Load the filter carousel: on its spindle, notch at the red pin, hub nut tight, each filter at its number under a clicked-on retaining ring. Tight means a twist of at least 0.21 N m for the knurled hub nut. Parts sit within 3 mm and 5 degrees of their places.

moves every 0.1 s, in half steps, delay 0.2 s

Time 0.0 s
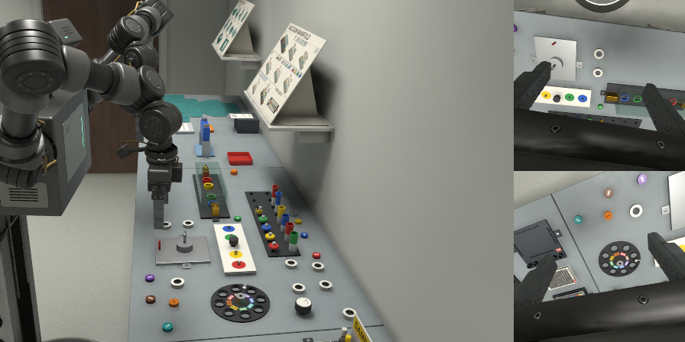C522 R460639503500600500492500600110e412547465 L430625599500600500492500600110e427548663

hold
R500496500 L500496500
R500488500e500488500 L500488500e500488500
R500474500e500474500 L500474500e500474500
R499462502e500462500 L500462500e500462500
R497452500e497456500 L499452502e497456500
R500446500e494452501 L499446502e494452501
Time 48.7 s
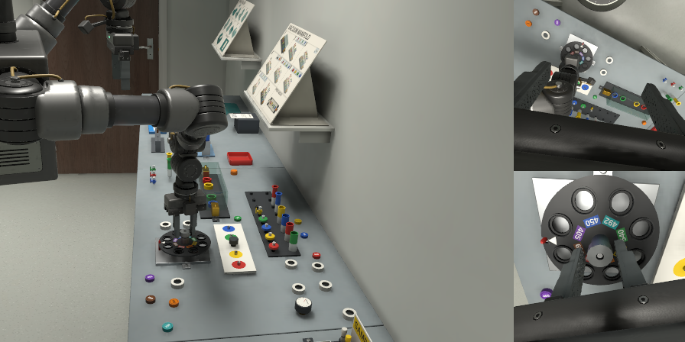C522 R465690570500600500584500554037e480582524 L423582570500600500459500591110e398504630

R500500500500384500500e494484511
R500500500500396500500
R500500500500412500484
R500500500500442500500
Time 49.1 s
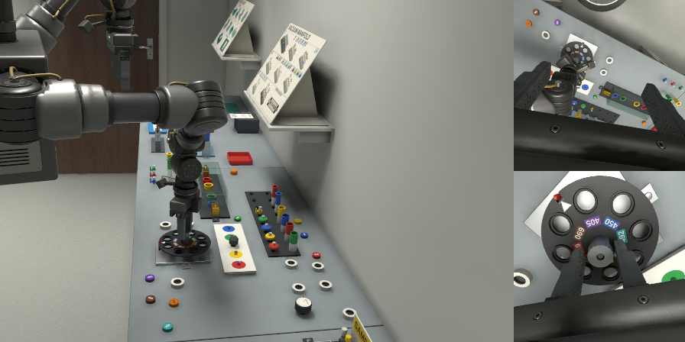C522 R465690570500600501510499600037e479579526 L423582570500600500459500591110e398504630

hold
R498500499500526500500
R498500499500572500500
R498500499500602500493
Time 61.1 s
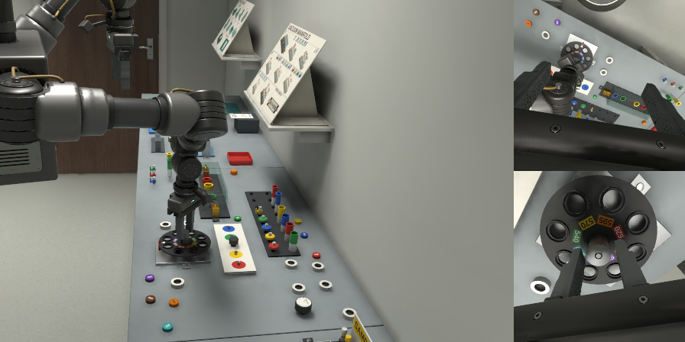C522 R465690570500600500475500403037e480583524 L423582571500600500459500591110e398504630

R500500500500380500500e499498502
R500500500500380500500e499498502
R500498500501380498500e499498504
R498500499501382498500e501498498
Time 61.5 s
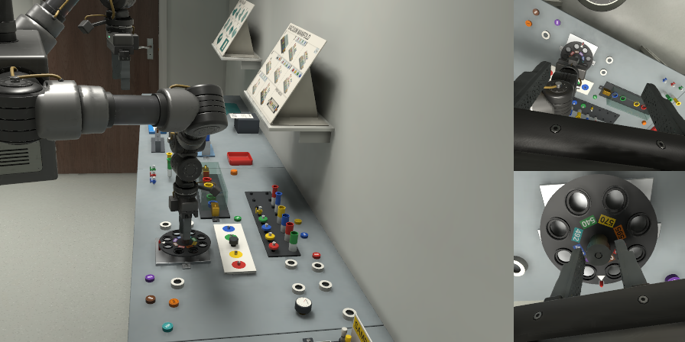C522 R465690570500600500555500417037e480582524 L423582570500600500459500591110e398504630

R500500500500384500500e500500500
R500500500498382499500e499506502
R500500500500382500500e500502500
R500500500500382500500e500502500
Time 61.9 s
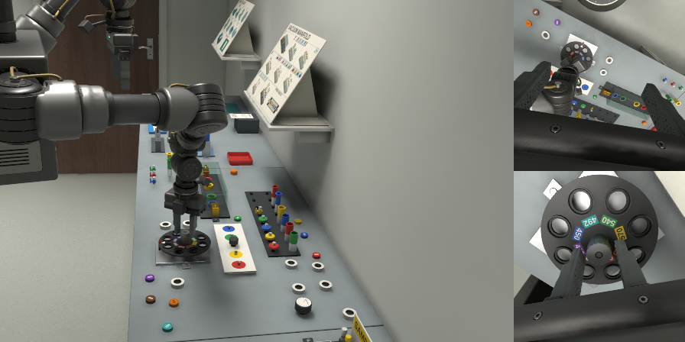C522 R465690570500600500597500474037e480581524 L422582571500600500459500591110e398504630

R500498500500380500500e500498500
R498500499500380500500e500500500
R500500500501380498500e501500498
R500500500500382500500e500500500
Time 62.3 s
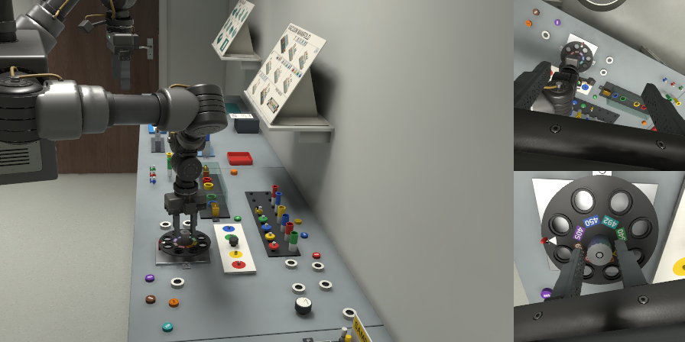C522 R465690570500600500584500554037e480582524 L423582570500600500459500591110e398504630

R500498500500384500500
R500500500500396500500
R500500500500412500483
R500500500500440500500
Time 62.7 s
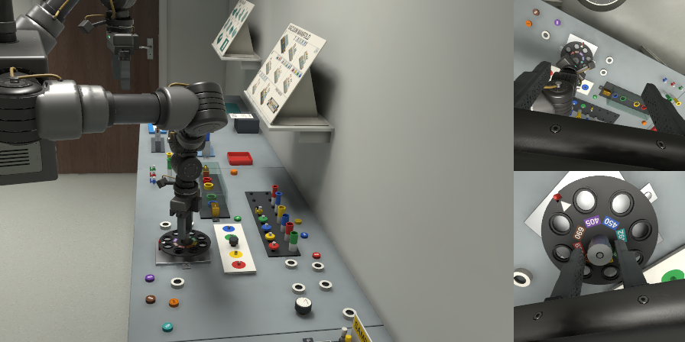C522 R465690570500600500510500599037e479580525 L423582570500600500459500591110e398504630

R498498499500474500500
R500500500500526500500
R501500498500572500500
R501500498500602500500
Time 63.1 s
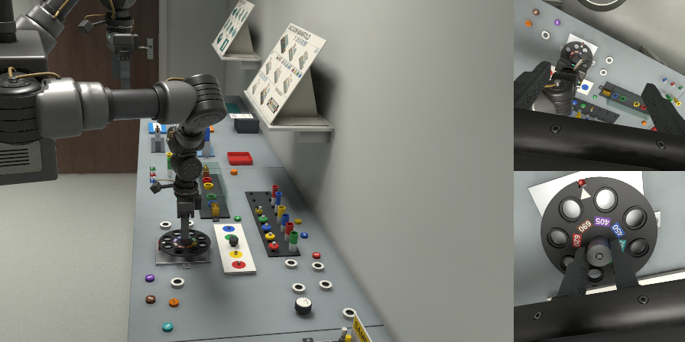C522 R465690570500600500490500600027e479578526 L423582571500600500459500591110e398504630

R501500498500614500493
R501498498500620500504
R501498498500620500500
R500498497500618500500
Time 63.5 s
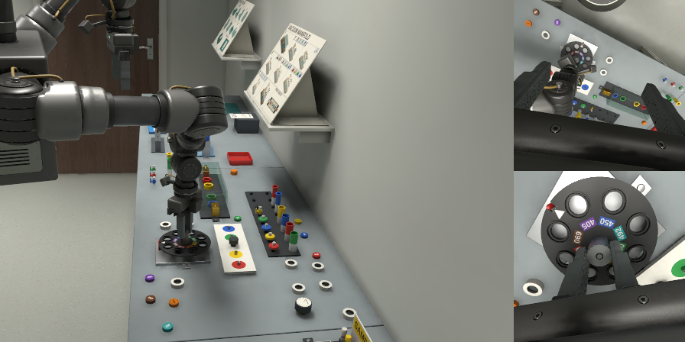C522 R465690570500600500562500578027e480584523 L423582571500600500459500591110e398504630

R500498497500620500500
R500498497502618501500
R500498497502620501500
R500498497500618500500
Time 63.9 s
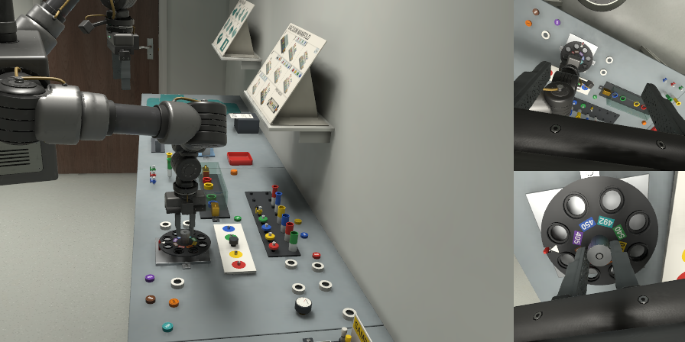C522 R465690570500600500600500507027e481591519 L423582571500600500459500591110e398504630

R500498497499618502500
R500498497499618502500e499512494
R500498497500618500500e501502496
R500498497500620500500e501496498
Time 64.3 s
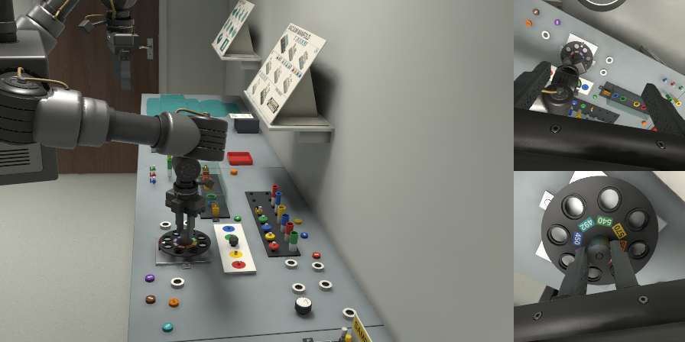C522 R465690570500600500572500431027e481597517 L423582571500600500459500591110e398504630

R500498497500618500500e500500500
R500498497500618500500e500494503
R500498497502618501500e501500498
R498498499502618501500e502496497
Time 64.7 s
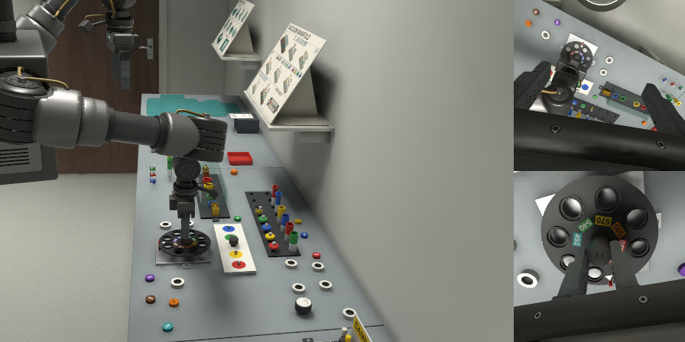C522 R465690570500600500497500400027e481597517 L423582571500600500459500591110e398504630

R498498499500618500500
R498498499500618500500e499498504
R498498499500618500500e501496498
R498498499502618501500e502492501
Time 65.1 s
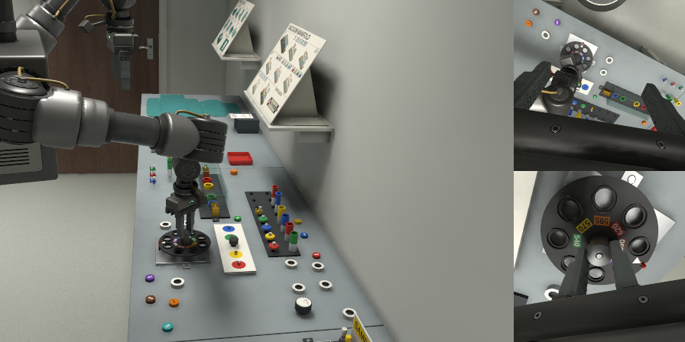C522 R465690570500600500424500435027e481597517 L423582571500600500459500591110e398504630

R498498499502618501500e501500498
R498498499502618501500e501500498
R498498499499618502500e501502496
R498498499500610503500e500496503
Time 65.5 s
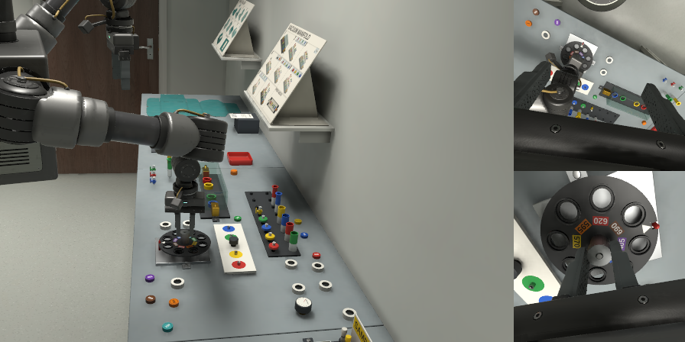C522 R465690570501600501401501513027e481597517 L423582571500600500459500591110e398504630

R501498498500598503500
R501498498500562500500
R501498498500526500500
hold
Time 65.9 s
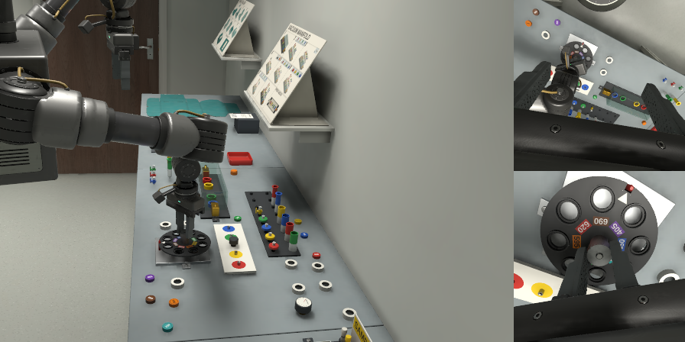C522 R465690570500600500427500568027e481597517 L422582571500600500459500591110e398504630

hold
R501498498500492500511
R501498498500482500500
R500498500500458500500
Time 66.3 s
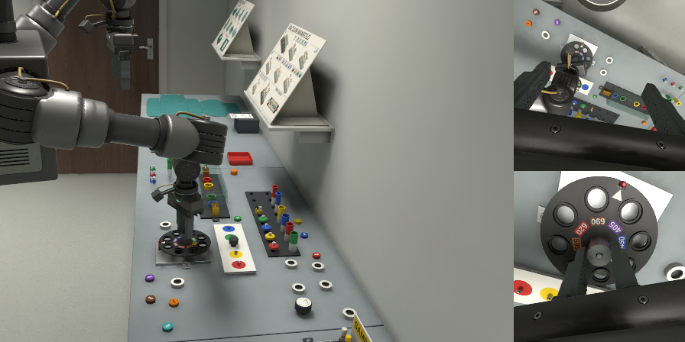C522 R465690570500600500429500571030e481598516 L423582571500600500459500591110e398504630

R497498500500434500500e501478508
R497500500500408500500
R500500500500390500500
R500500500500384500500e499470514
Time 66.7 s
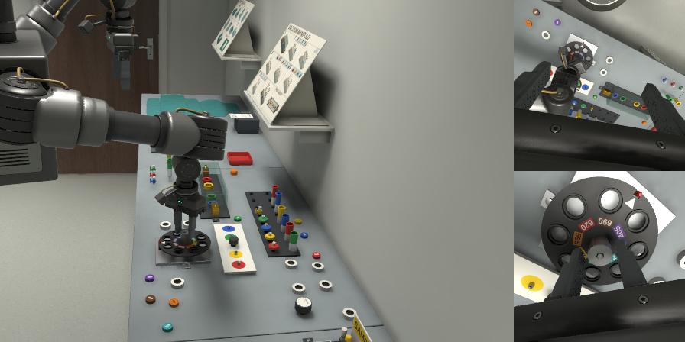C522 R465690569500600500410500544038e481596517 L423582570500600500459500591110e398504630

R500498500501382498500
R500498500500380500500
R500500500500380500500e496466515
R500500500500382500500
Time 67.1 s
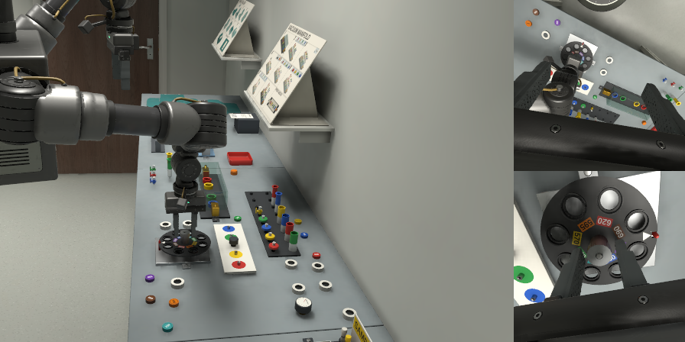C522 R465690569500600500411500455038e481588520 L423582570500600500459500591110e398504630

R500500500500382500500
R500498500500380500500e495480514
R500500500500382500500e497490508
R500500500501380498500e500496500
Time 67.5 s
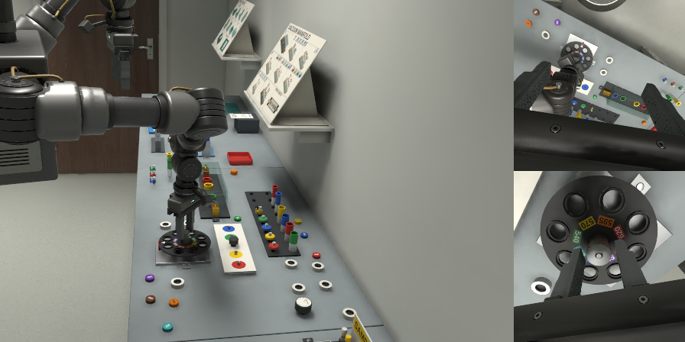C522 R465690570500600500463500407038e480583523 L423582571500600500459500591110e398504630

R500500500501382498500e500498500
R500498500500382500500e500498500
R500500500500382500500e500500500
R498500499500382500500e500498500
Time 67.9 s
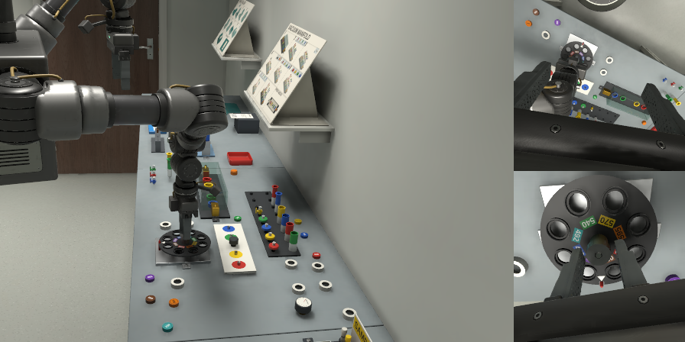C522 R465690570500600500554500416038e480582524 L423582570500600500459500591110e398504630

R498500499501382498500e501500498
R499500502500380500500e500506500
R500500500500384500500
R500498500500398500500e501504498
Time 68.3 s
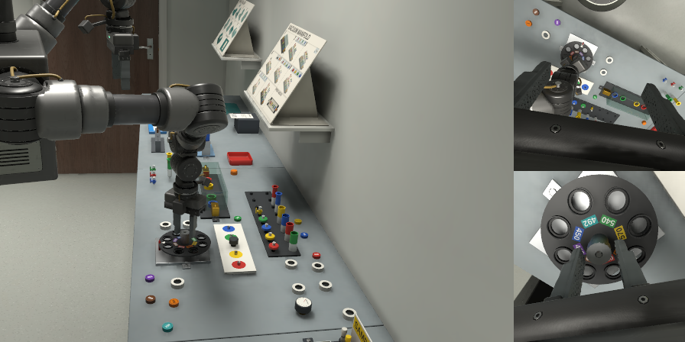C522 R465690569500600500596500473038e480582524 L423582571500600500459500591110e398504630

R500498500501416498463
R498500499500444500500
R501500498500472500500
R498500499500518500500
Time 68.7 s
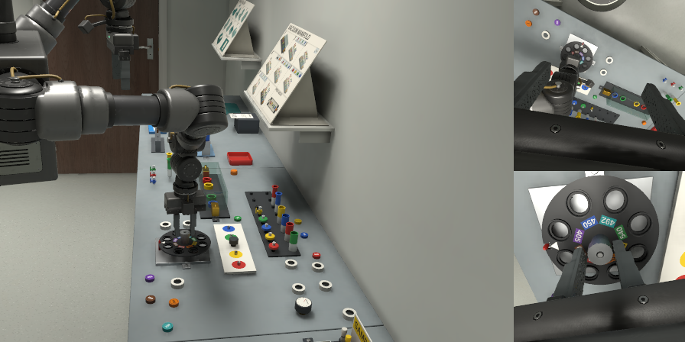C522 R465690570500600501591500542027e480581524 L423582571500600500459500591110e398504630

R498500499500558500500
R498500499500592500500
R500500500500610500500
R500500500500618500500
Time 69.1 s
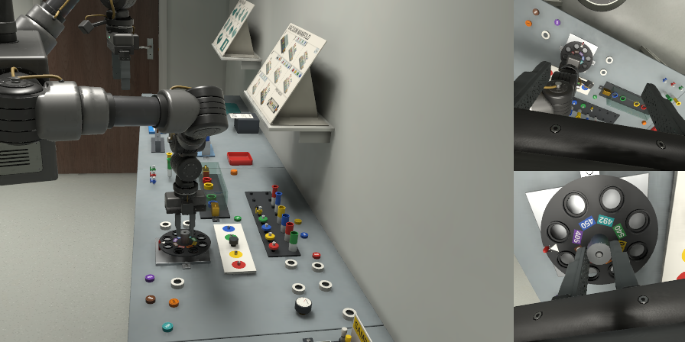C522 R465690570500600500599500511026e481584523 L423582571500600500459500591110e398504630

R500500500502618501500
R500500500502620501500
R500500500502618501500
R500500500500618503500e501528486
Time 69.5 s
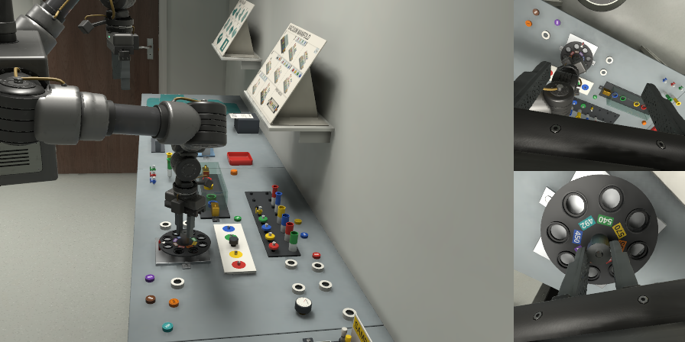C522 R465690570501600500582500442026e481589520 L423582571500600500459500591110e398504630

R501500498500620503500
R501500498502620501500e500514493
R501500498500618500500e501506496
R501500498500618500500e500500500
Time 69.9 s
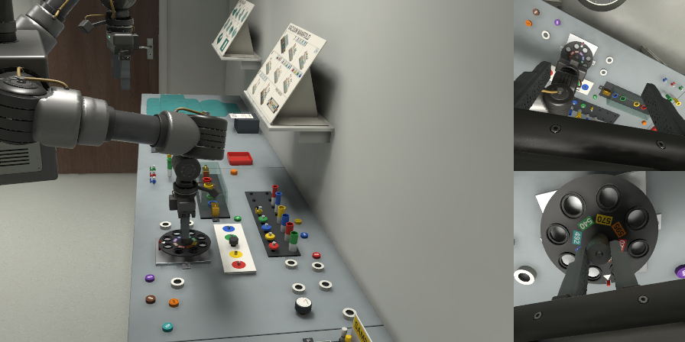C522 R465690570500600500501500400026e481596517 L422582571500600500459500591110e398504630

R501498498500618500500e500500500
R501498498500618500500e500494503
R500498497500618500500e501500498
R500498497500618500500e501498498
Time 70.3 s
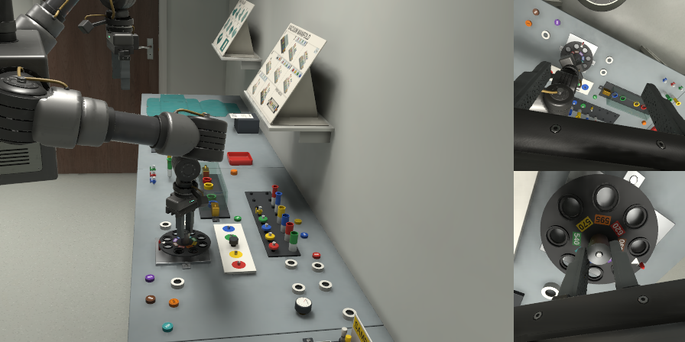C522 R465690570500600500427500432026e481596517 L423582571500600500459500591110e398504630

R500498497500618500500e501504496
R500498497500606500500e500496500
R500500500502588501500e501498498
R499500502502554501500
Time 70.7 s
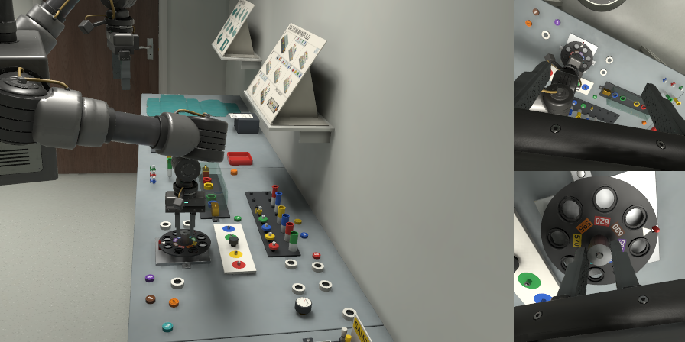C522 R465690570500600500400500495028e481597517 L423582571500600500459500591110e398504630

hold
hold
hold
hold
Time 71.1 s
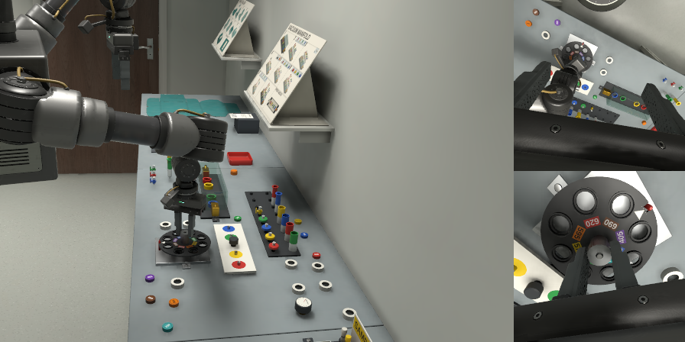C522 R465690570500600501403500526026e481596516 L423582570500600500459500591110e398504630

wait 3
R499502502
hold
hold
R499502502500532500500
R499502502500560500500e499502502
R500502500499576502500e499496504
R500502500499572502500
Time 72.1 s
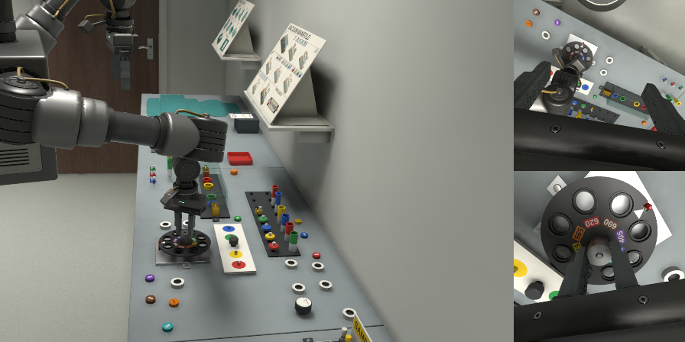C522 R465690570500600501407500538027e481597517 L423582570500600500459500591110e398504630

R498500499500548500500
hold
hold
hold
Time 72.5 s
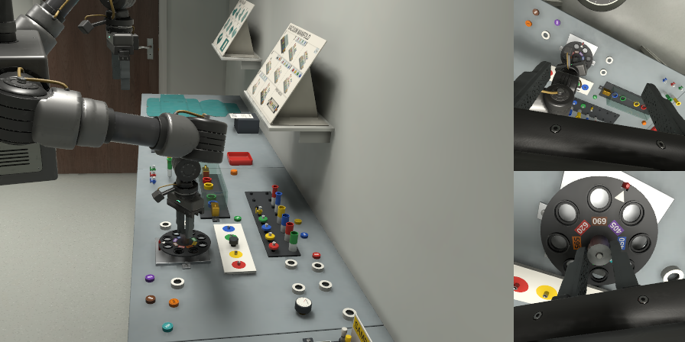C522 R465690570500600500428500570027e481597517 L422582571500600500459500591110e398504630

R500500500500502500512
hold
hold
hold
R500500500500498500500
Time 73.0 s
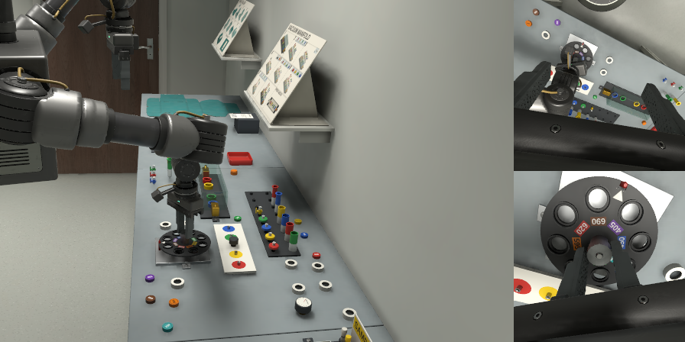C522 R465690570500600500429500571038e481598517 L423582570500600500459500591110e398504630

R500500500500478500500
R500500500500452500500
R500500500500424500500e501476508
R498500499500408500500
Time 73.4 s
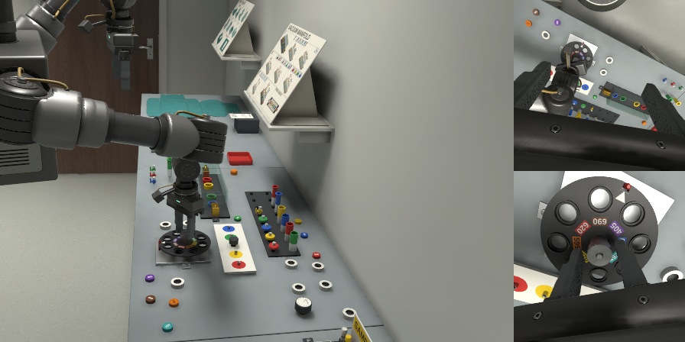C522 R465690570500600500419500559038e481597517 L423582570500600500459500591110e398504630

R500498500500414500500
R500496500500432500500
R500480500500460500500
R498464496500484500500
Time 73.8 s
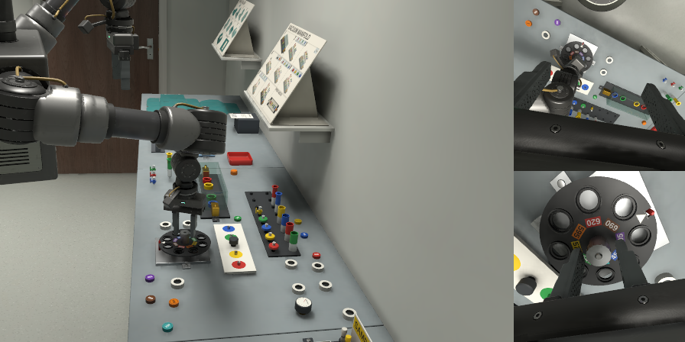C522 R465690570500600500401500511038e481593518 L423582571500600500459500591110e399504630

R488460476500494500500
R477470451500492500500e521472468
R465494427500488500500e522492457
R458518412500486500500e521514448
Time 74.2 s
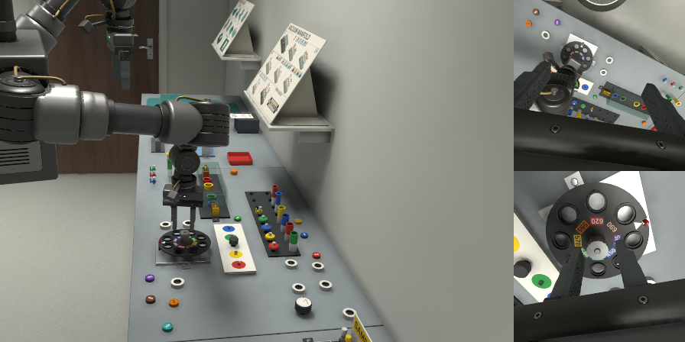C522 R464684567500600500400500497038e483588517 L423582571500600500459500591110e399504630

R453534403499486502500e516530447
R454538404500488500500
R456542408500488500500
R457544416500488500500
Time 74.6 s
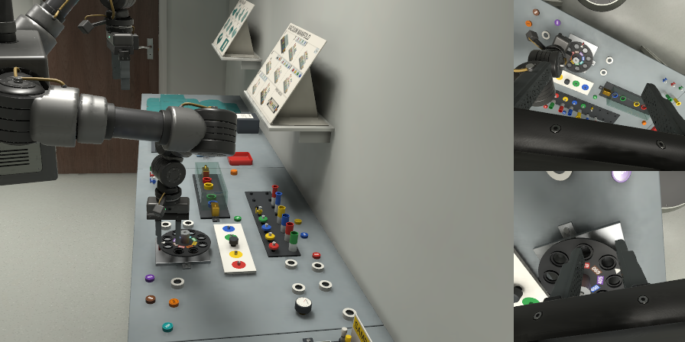C522 R454689547500600501401500487038e488591505 L423582570500600500459500591110e398504630

R468542439499492502500
R482536464
R493522482
hold
